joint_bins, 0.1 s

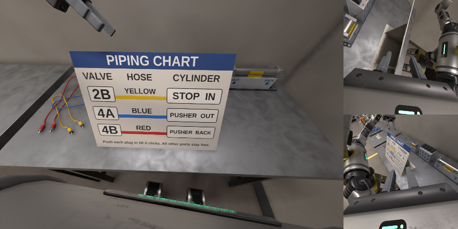R joints 31 70 41 107 -41 108 -14, 255 -335 402, 30 83 -47, 94 -34 0, 28. L joints 95 58 -66 86 -42 100 -23, 410 213 311, -20 -71 -67, -88 -17 45, 50. Torso joints 388. Base. Head 8 53. Camera 113 10 402, 59 8 -80, 14 -99 0

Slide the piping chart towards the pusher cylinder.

128 128 128 128 128 128 128 65 126 128 128 126 130 130 125 116 128 128 128 128 128 128
